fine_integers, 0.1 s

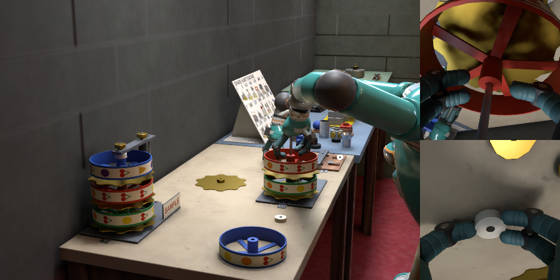R 598 -171 7, 16 24 -96, -64 76 8, 23, tips 0 -22 129, 12 19 130, -12 18 131. L 451 128 133, 21 -33 -92, 67 73 -11, 40, tips 0 29 129, 12 -28 130, -12 -28 131. Base. Camera 82 1750 597, 35 -90 -24, -93 -36 -1
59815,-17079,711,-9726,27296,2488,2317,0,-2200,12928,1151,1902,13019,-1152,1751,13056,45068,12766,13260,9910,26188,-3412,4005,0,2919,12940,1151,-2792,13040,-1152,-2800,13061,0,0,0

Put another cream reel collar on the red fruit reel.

58878,-15909,4712,-9710,27270,2487,829,0,-800,12128,1151,702,12419,-1151,551,12456,43618,14299,16258,9113,26442,-3144,4066,0,2911,12942,1152,-2856,13117,-1152,-2781,13103,3,-3,-1
